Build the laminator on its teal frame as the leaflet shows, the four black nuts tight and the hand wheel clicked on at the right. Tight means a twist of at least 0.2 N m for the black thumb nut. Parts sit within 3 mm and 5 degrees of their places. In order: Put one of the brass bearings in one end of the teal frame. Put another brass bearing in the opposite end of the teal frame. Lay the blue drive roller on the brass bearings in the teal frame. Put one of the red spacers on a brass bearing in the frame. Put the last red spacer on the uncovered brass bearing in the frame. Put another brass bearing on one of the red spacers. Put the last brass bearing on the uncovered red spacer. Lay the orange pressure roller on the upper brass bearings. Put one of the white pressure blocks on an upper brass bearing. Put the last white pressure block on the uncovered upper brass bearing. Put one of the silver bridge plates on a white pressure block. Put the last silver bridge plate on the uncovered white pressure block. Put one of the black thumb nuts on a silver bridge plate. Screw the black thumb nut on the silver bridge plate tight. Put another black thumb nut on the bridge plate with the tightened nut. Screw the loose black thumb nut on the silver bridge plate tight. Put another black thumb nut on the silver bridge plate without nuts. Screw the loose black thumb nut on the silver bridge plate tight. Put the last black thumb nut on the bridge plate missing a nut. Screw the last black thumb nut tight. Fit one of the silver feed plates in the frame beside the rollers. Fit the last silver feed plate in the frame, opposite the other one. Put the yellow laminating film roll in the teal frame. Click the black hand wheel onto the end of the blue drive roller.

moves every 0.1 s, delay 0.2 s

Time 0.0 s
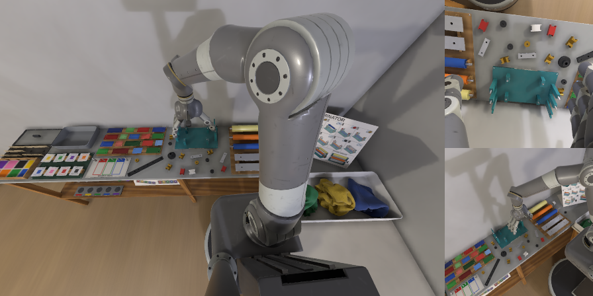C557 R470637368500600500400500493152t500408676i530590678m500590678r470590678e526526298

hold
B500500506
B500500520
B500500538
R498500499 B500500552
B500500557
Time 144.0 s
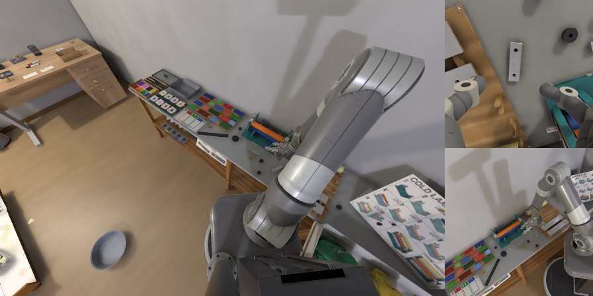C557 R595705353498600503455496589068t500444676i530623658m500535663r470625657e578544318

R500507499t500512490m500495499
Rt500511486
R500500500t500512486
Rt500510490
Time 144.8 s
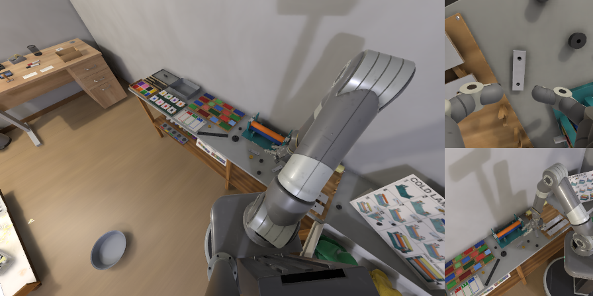C557 R594708352498600503456497590035t500469657i530623658m500527660r470625657e579546320

R500508500m500502501
R500516500i500503497r500501499
R499522501i500504496
R499523501
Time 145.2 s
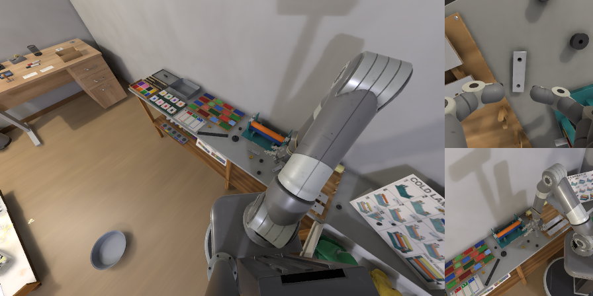C557 R594712352498600503456497590032t500471658i530622660m500526660r470624658e580549322

R499521500501499500500i500503497r500502498
R500517500
R500511500
R500507501i500503497
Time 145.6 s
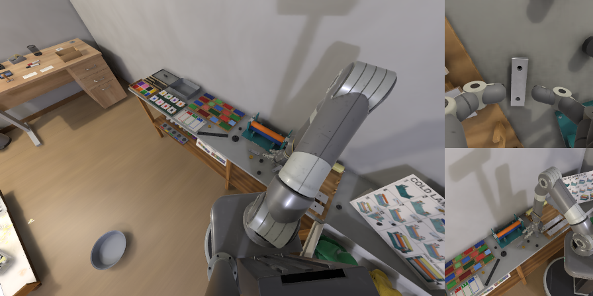C557 R594721352498600503455496589032t500471658i530620661m500527660r470623659e584556328

hold
Ri500503497
R500500499i500503497
Ri500503497
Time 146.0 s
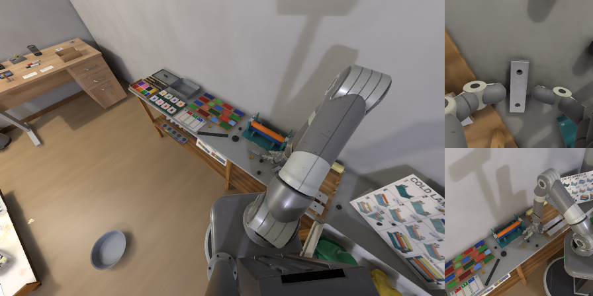C557 R594723353498600503455496589032t500471658i530618663m500527660r470623659e585558329

R500500500i500503497
hold
Rt500505500i500508493m500495500r500502498
Ri500509492
Rm500495500
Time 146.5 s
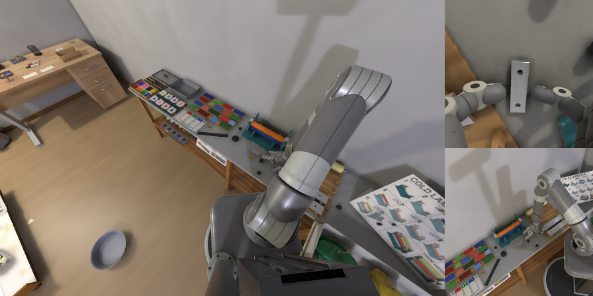C557 R594723353498600504455496589030t500472658i530616664m500526660r470623659e585558329

Rt500503500m500495500
Rm500495500
Rt500503500m500495500
Rt500503500m500495500
